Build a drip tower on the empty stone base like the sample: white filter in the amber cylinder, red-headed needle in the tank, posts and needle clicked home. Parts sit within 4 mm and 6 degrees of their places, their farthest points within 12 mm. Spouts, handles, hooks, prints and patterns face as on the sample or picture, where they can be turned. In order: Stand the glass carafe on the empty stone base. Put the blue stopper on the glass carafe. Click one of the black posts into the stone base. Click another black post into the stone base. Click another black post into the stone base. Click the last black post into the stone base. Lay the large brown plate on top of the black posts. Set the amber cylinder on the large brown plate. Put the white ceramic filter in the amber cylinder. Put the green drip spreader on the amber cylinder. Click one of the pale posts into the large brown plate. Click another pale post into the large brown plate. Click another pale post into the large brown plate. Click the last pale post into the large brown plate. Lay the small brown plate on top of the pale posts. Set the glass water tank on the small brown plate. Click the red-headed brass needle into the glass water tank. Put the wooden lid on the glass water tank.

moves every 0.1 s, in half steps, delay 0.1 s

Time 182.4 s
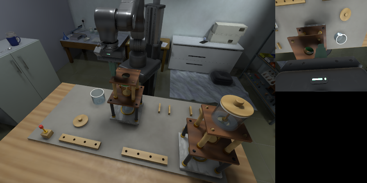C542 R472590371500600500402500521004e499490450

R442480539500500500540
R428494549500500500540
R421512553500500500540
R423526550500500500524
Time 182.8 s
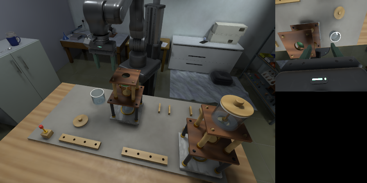C542 R459587379500600499402500521088e496489455

R430544546
R439562542
R449578533
R459586526
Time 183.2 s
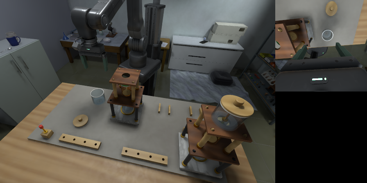C542 R445598389501600499402501521101e490490451

R472594520
R480596516
R486596510
R491594507
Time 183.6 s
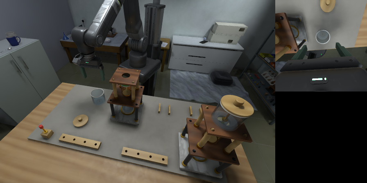C542 R438618392500600500402501521101e482495440

R495584505
R497568505
R499548504
R501528502
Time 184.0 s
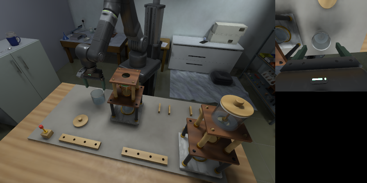C542 R437635393500600500402500521101e476502430

R502512501
hold
hold
hold
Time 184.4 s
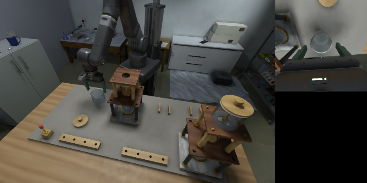C542 R438638393500600500402500521101e475502428

R501506502
R501514502
R501528502
R501536502
R501538502
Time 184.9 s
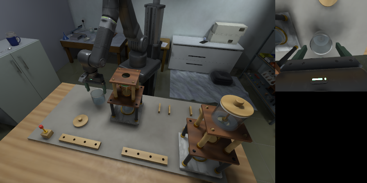C542 R437643393500600500402500521101e473505425

R501532502
R502522501
R502514501
R501508502
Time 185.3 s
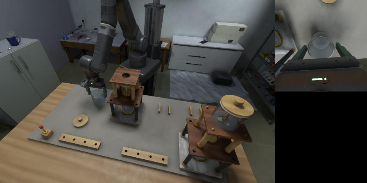C542 R438649393500600500402500521101e471509421

hold
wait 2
R501498502500500500477
hold
hold
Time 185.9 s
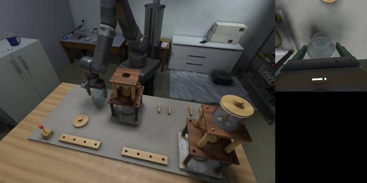C542 R437650393500600500402500521101e471509420

hold
hold
hold
R502492501500500500493
R502482501
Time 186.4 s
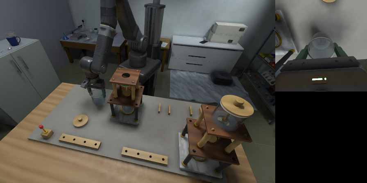C542 R437650393500600500402500521083e471509420

R502460499
R502438499
R502414499
R504398501
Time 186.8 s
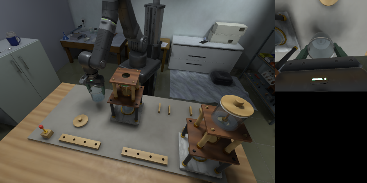C542 R438638393500600500402500521083e475502429

R508390500
R512390497
R517390493
R521392492
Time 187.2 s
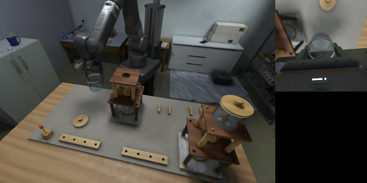C542 R440615392500600500402500521083e485493444

R526394491
R532396487
R539398485
R547402483
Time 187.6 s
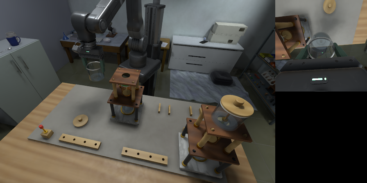C542 R447593390500600500402500521083e493489456

R558412478
R569422473
R580434468
R588448465
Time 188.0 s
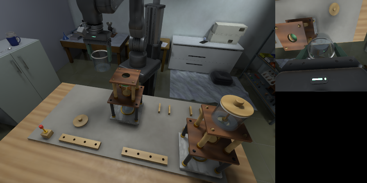C542 R461576384500600500402500521083e498487463

R594462464
R593474462
R586488466
R569504473
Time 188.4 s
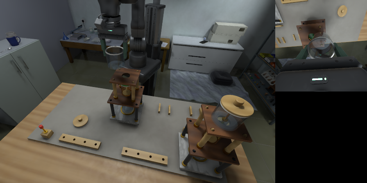C542 R480571376500600500402500521083e502487463

R547516481
R524522489
R510518497
hold
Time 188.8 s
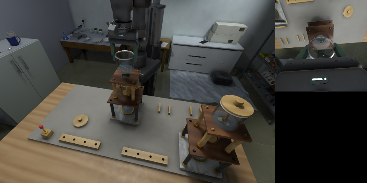C542 R487575373500600500402500521083e503487460

hold
hold
R499502502
R499508504
R501516504
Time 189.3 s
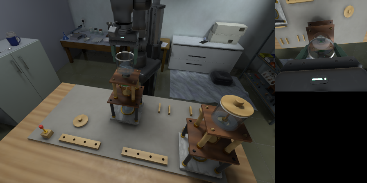C542 R487576374500600500402500521083e503488460

R501522502
R501524502
R499518502
R499510502
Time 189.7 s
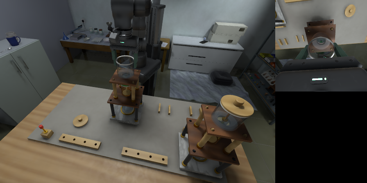C542 R487582374500600500402500521083e503488458

R499504502
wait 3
R501502502500500500512
hold
hold
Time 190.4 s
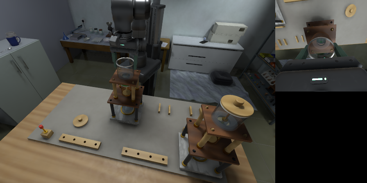C542 R487583374500600500402500521083e503488457

hold
hold
hold
R499492502
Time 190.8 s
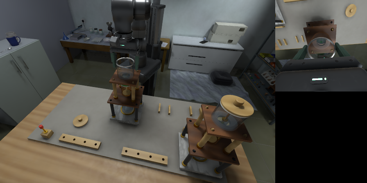C542 R487583374500600500402500521095e503488457

R499480502
R496464501
R494444500
R486434495
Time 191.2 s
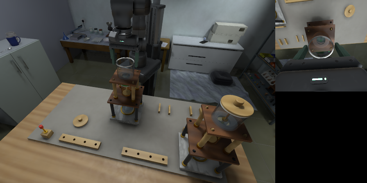C542 R487578374500600500402500521095e503488459

R473438493
R459454486
R445476480
R432502473
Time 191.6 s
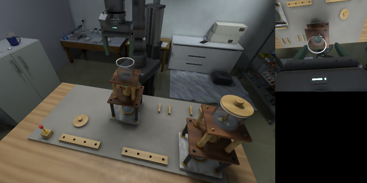C542 R478566370500600500402500521095e501488458

R421524468
R416542467
R417554469
R417558471
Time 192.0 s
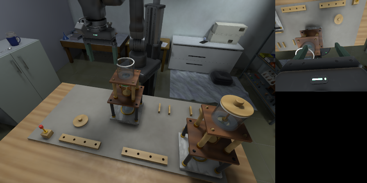C542 R461574363501600500402501521095e495491446

R419560470
R419560468
R419560470
R419560470
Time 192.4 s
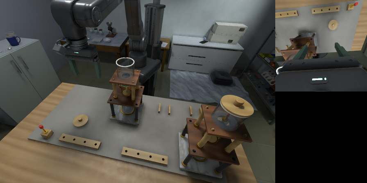C542 R443587356501600500402501521095e486498432

R421558470
R421558470
R419558470
R419560470
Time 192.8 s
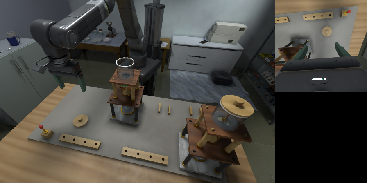C542 R428599350501600500402501521095e478505423

R421560470
R421560470
R421558470
R419560470
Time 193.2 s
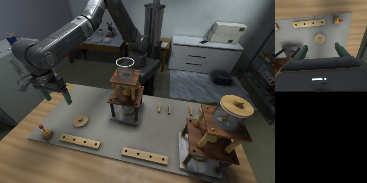C542 R411612343501600500402500521095e467518411

R419560470
R421560470
R421558470
R430556474
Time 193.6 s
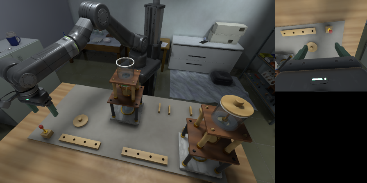C542 R391627335501600500402500521095e452541400

R445554480
R463546485
R479534493
R493520498
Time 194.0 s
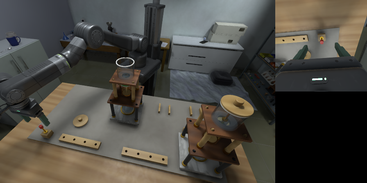C542 R382637332501600500402500521095e445556396

hold
hold
hold
hold
R501504502500500500460
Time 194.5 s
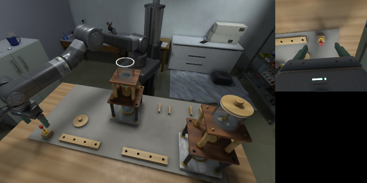C542 R382638332500600500402500521095e445556396

R501510502500500500460
R502520501500500500460
R502526501
R502528501500500500460
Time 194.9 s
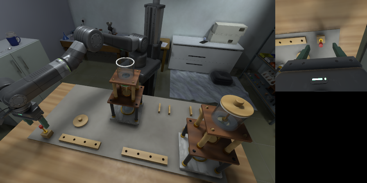C542 R382642332500600500402500521057e445558395

R501522502500500500474
R501516502
R501510502
R502506501
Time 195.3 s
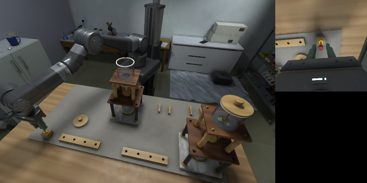C542 R382646332500600500402500521031e445560395

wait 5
R501498502500500500469
hold
hold
hold
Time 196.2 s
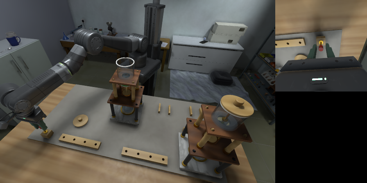C542 R382647332500600500402500521031e444561394

hold
hold
R502490501
R502478501
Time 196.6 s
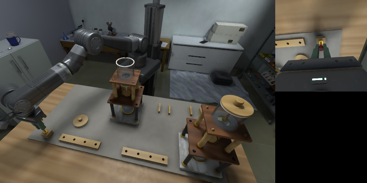C542 R382647332500600500402500521013e444560394

R503460503
R505442505
R519424509
R540416516
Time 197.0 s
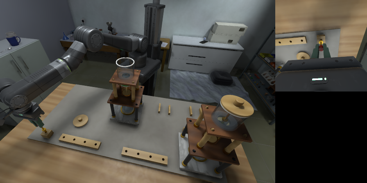C542 R383637332500600500402500521014e447553396

R558416523
R573420530
R579424532500500500500
R582426533
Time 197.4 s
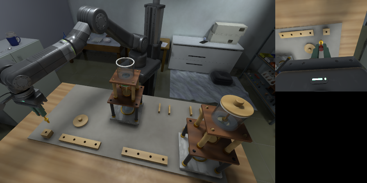C542 R396620337500600500402500521014e457531404

R582428533
R582428533
R582428533
R582428533
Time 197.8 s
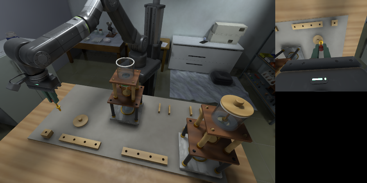C542 R411607343500600500402500521014e466518412

R582428533
R582428535
R582428535
R582428533
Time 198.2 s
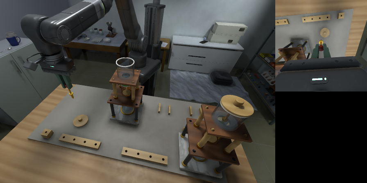C542 R431590351500600500402500521014e481502427

R580428534
R580428534
R582428533
R582428533
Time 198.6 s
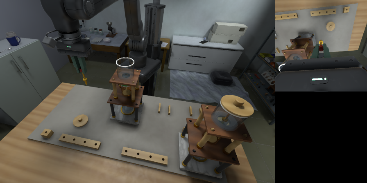C542 R448574358500600500402500521014e491494440

R582428533
R582428533
R582436535
R582448535
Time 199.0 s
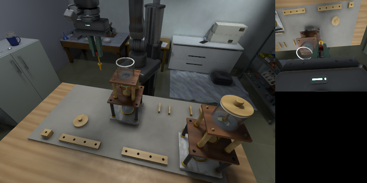C542 R466559365500600500402500521014e498489453

R577468533
R568492529
R554522524
R542550517
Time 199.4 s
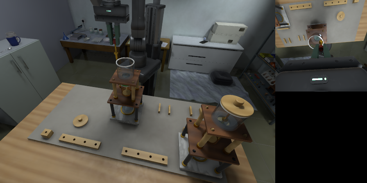C542 R481555371500600500402500521014e502487462

R530570512
R517578508
R507568504500500500500
R503548503
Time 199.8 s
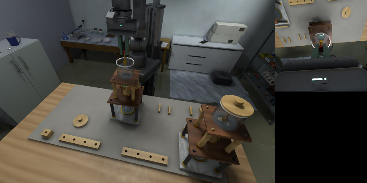C542 R487568373500600500402500521014e503487462

R501526504
hold
hold
hold
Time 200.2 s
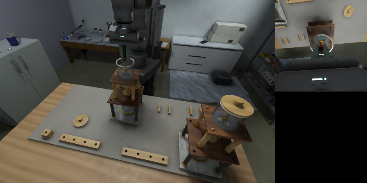C542 R487575374500600500402500521014e503487460

R498500501
R496504501
R496508501
R498510501
R501510502
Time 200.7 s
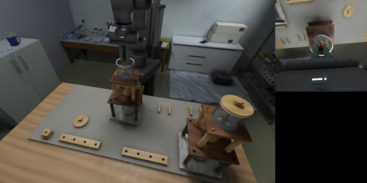C542 R487576373500600500402500521014e503488459

R501510502
R499510502
R499510502
R501510502
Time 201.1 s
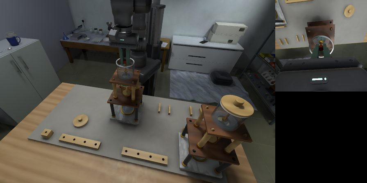C542 R487578373500600500402500521014e503488459

R501512502
R501514502
R501512502
R501512502
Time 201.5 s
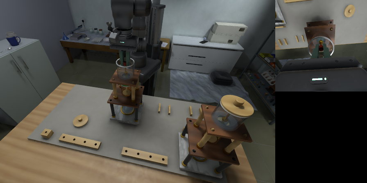C542 R487580373500600500402500521014e503488458

R501516502
R500518500
R500516500
R501516502
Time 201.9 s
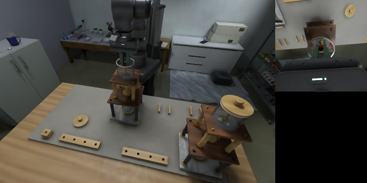C542 R487583373500600500402500521014e503488457

R501516502
R501522502
R500526500
R500532500
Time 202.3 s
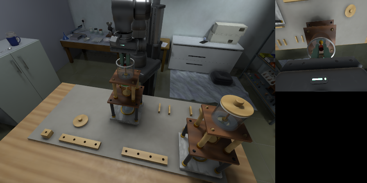C542 R487583373499600500402499521014e503488457

R500536500
R499502498500500500500
hold
hold
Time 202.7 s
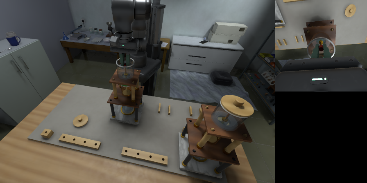C542 R487583373499600500402499521014e503488457

R499502502
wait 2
R499500504
R499498504
hold
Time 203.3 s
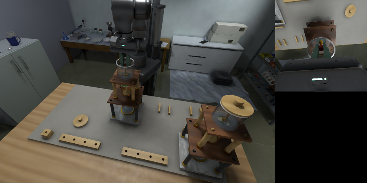C542 R487583373499600500402499521014e503488457

R499500502
hold
hold
R501500502500500500518
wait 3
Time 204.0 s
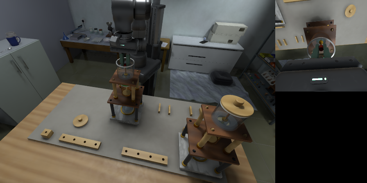C542 R487583373499600500402499521025e503488457

hold
R498500501
R498494501
R499482502
R497462503
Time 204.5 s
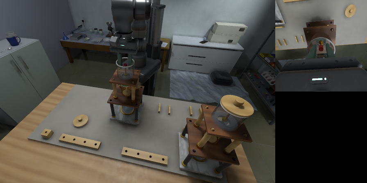C542 R487582373499600500402499521032e503488458

R494440500
R484432496
R471442493
R456464489
